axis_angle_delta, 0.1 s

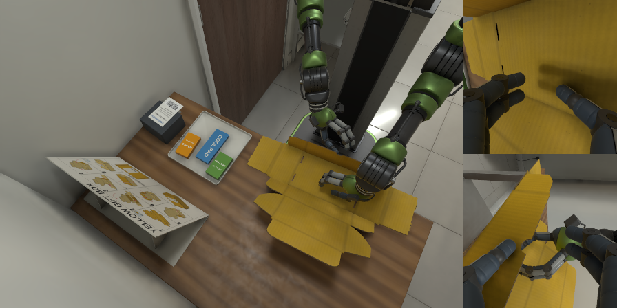R 385 75 97, 44 84 -32, 2 35 94, 59, tips 0 -38 145, 12 38 146, -12 38 146. L 500 101 35, -1 -61 -79, 3 79 -61, 37, tips 0 28 146, 12 -26 146, -12 -26 146. Base. Camera 930 103 979, -34 -32 -88, -55 83 -9

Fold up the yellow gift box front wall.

right position: 1.9 0.2 0.0; rotation: -0.10 -0.66 0.74 0.9; gripper: 5.6; thumb: 0.0 0.3 0.0; index: 0.0 0.0 0.0; middle: 0.0 0.0 0.0
left position: -0.5 0.0 -1.0; rotation: -0.53 0.84 0.04 0.8; gripper: 5.8; thumb: 0.0 2.1 0.2; index: 0.0 0.0 0.0; middle: 0.0 0.0 0.0
base: 0.0 0.0 0.0
